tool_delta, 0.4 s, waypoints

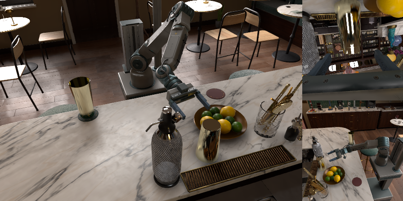R 145 564 684, 46 20 -86, 88 -1 47, 102. Camera 706, -2 60 80, 100 4 0

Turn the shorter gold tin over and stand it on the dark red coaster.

R504498522500497500500
